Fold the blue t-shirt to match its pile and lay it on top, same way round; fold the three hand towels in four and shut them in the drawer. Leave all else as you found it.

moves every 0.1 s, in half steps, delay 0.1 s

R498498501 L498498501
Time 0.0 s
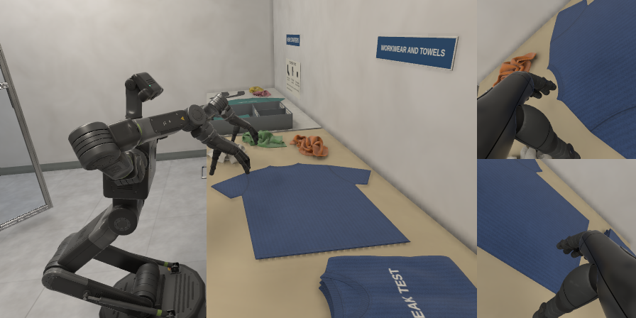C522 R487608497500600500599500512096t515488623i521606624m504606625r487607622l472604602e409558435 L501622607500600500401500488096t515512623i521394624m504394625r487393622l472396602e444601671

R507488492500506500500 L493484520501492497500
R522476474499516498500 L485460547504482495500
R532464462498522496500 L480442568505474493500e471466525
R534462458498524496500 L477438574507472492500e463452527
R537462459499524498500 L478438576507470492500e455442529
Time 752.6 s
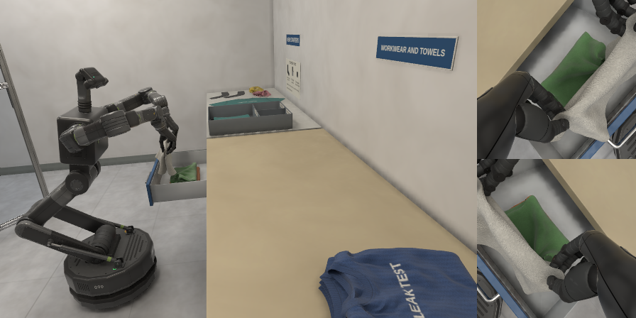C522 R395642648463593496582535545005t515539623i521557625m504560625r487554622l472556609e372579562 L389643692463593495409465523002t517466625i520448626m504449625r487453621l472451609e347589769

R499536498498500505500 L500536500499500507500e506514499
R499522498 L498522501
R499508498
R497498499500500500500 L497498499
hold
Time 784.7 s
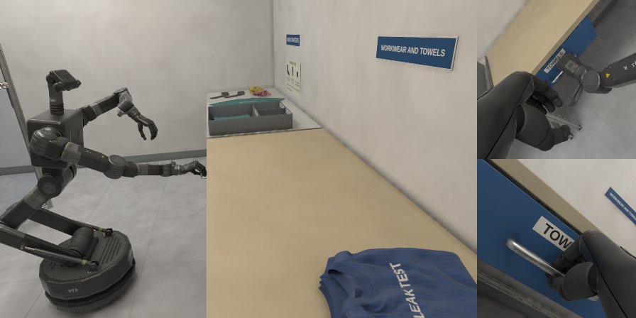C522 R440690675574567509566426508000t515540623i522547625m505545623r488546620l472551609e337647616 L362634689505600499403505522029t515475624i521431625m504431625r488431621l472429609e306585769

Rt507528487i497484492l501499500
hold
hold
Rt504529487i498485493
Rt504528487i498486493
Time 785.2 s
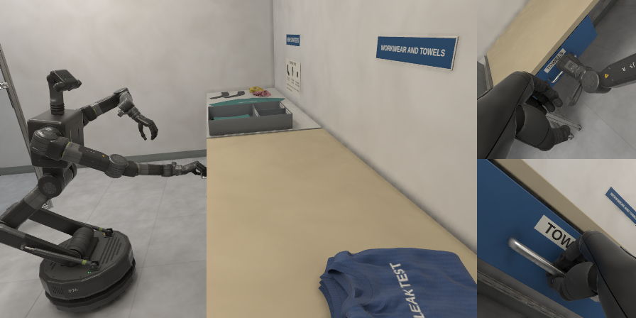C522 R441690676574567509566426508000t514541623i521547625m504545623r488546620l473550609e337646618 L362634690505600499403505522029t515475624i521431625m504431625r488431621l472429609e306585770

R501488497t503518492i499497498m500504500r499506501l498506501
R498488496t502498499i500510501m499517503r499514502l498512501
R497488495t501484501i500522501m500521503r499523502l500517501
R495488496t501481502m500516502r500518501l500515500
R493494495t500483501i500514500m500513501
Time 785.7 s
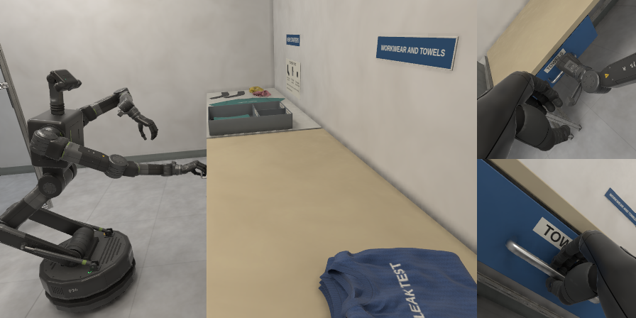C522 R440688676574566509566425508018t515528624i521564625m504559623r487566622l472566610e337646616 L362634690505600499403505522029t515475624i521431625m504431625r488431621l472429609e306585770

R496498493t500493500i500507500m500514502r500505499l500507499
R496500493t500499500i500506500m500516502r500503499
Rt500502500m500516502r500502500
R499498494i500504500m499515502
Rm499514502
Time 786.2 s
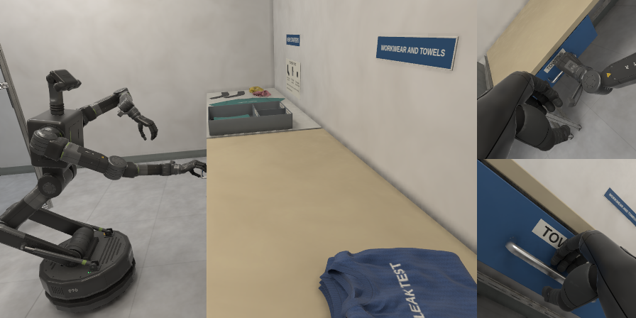C522 R439688676574567509566425508033t515522624i521572625m504568624r487572622l472573609e337647614 L362634690505600499403505522029t515475624i521431625m504431625r488431621l472429609e306585769

Ri501500500m499514502
Ri500498500m499513503
hold
R503498494
Rm500513503
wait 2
R498492492
R491486491m500512502
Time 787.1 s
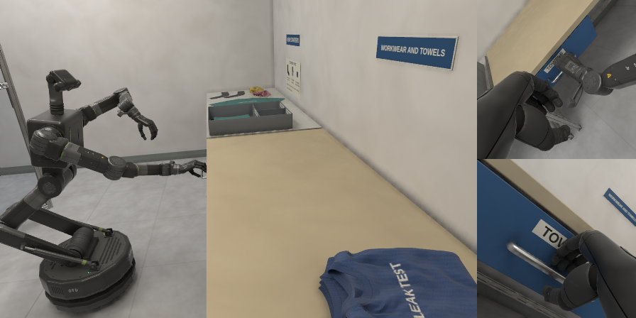C522 R438688676574566509566425508035t515523624i521571625m504573626r487572622l472573609e337647613 L362634690505600499403505522029t515475624i521431625m504431625r488431621l472429609e306585769

R486482492
R483484493m500505501e507498471
R480484493m499500500
R478484494m500492499
R479482495m500490498
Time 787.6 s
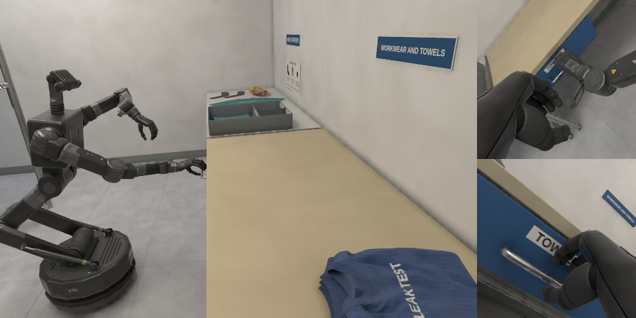C522 R434684674574567509566426508038t515523624i521571625m503579627r487572622l472573609e338648605 L362634690505600499403505522029t515475624i521431625m504431625r488431621l472429609e306585770

R479482495
R479482495m500496499
R481484494
R487488498
hold
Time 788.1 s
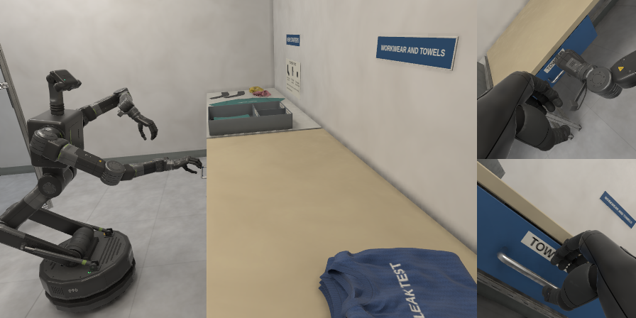C522 R430680674574567509566426508034t515523624i521571625m504571625r487572622l472573609e338648600 L362634689505600499403505522029t515475624i521431625m504431625r488431621l472429609e306585770

hold
R483488489501500502500t500497500i500503500m500503500r500503500l500503500 Lt500503500i500497500m500497500r500497500l501496500
R467478482t500491500i500509500m500509500r500509500l500509500 Lt500509500i500492500m500492500r500491500l501491500
R459474475499500503500t500486500i500514500m500514500r500513500l500514500 Lt500514500i500487500m500487500r500488500l501489500
R459476475499500503500t500483500i500516500m500516500r500515500l501513500e499498457 Lt500517500i500484500m500484500r500486500l500486500
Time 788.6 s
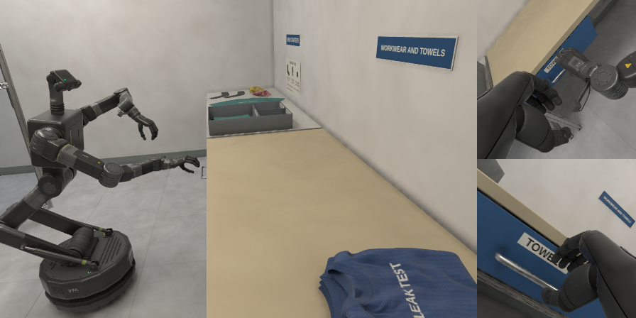C522 R425677671573568509567427508050t515515624i521580625m504580626r487580622l472583609e338649594 L362634689505600499403505522045t515483624i521423625m504423625r488423621l473421610e306585770

R460474476499500503500t500482500i500517500m500517500r500517500l501512498e500496459 Lt500518500i500483500m500483500r500483500l500486498
R460474476500500504500t500482500i500517500m500517500r500517500l500511496e498496460 Lt500518500i500486501m500482500r500484500l500486496
R464478472500500504500t500484499i500512500m500516500r500516499l499513494e496498459 Lt500517499i500486500m500482500r500482500l500487494
R467480465500500504500e495496457 Lt500512498i500491499r500489500
R471482464498500505500i500504499e495494457 Li500492498r500493500l499493496
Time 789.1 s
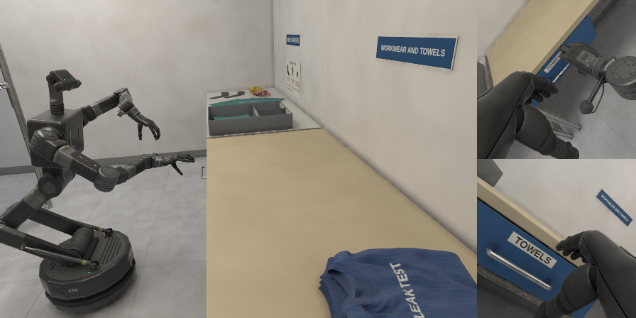C522 R415672664571570509570429509096t515489623i521603625m504605626r487605621l472602603e337648583 L362634689505600499403505522096t515510624i521399625m504395626r488397622l473400605e306585770

R473482463499500507500r500502500e495492457 Lr500496500l499495497
R471482464499500507500e494492460 Ll499496498
R470482462499500507500e493492458
R471482464498500505500e492492461
R473484463498500505500e492490461
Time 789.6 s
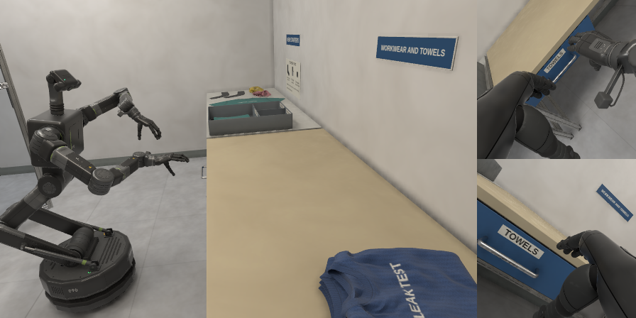C522 R408668655566574508574433509096t515488623i521605624m504606626r487607621l472604602e335646572 L362634689505600499403505522096t515512623i521394624m504394626r488393622l472396602e306585770

R471482464498500505500
R471482464501500506500
R471482464501500506500
R471482464499500507500
R471482464498500505500
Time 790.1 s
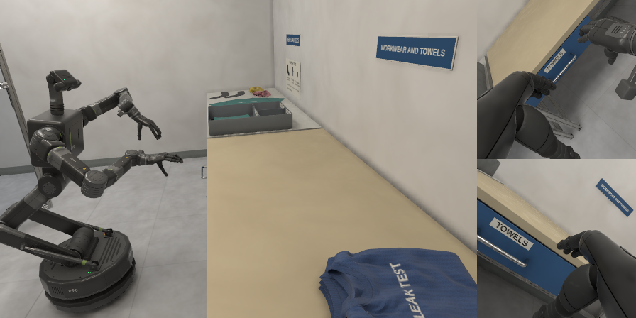C522 R401665646562578508577437509096t515488623i521605624m504606626r487607621l472604602e333644562 L362634689505600499403505522096t515512623i521394624m504394626r488393622l472396602e306585770

R473482463498500505500
R471484464498500505500e489482463
R471482464499500507500e490480465
R471482464499500507500e487480464
R475482466e484482467
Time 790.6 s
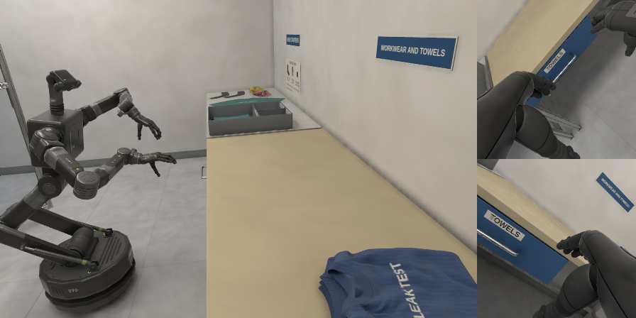C522 R394661637558581507581442510096t515488623i521605624m504606626r487607621l472604602e329640552 L362634689505600499403505522096t515512623i521394624m504394626r488393622l472396602e306586770

R481488478499500503500
hold
hold
R500498500
hold
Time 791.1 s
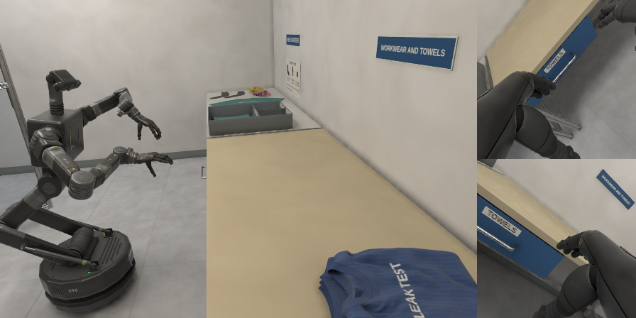C522 R391660634557582507581443510096t515488623i521605624m504606626r487607621l472604602e328638550 L362634689505600499403505522096t515512623i521394624m504394626r488393622l472396602e306585769

hold
hold
hold
hold
hold
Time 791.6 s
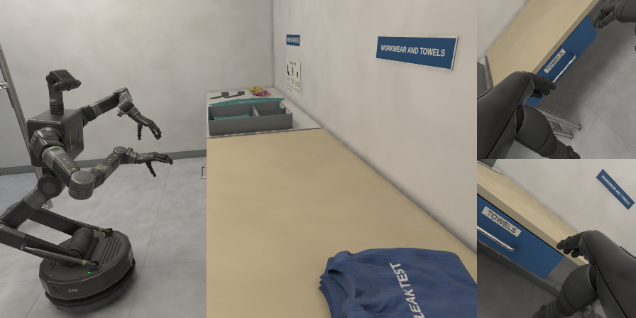C522 R391660634557582507581443510096t515488623i521605624m504606626r487607621l472604602e328638550 L362634689505600499403505522096t515512623i521394624m504394626r488393622l472396602e306585769

hold
hold
hold
hold
hold
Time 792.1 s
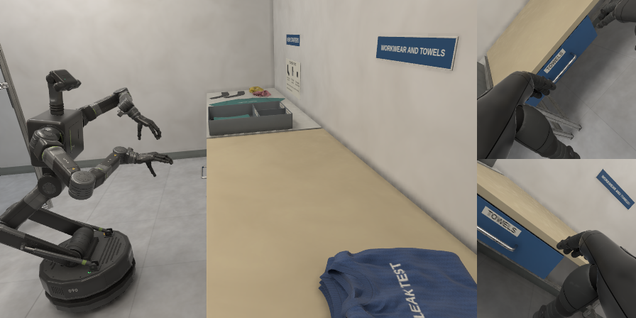C522 R391660634557582507581443510096t515488623i521605624m504606626r487607621l472604602e328638550 L362634689505600499403505522096t515512623i521394624m504394626r488393622l472396602e306585769

done
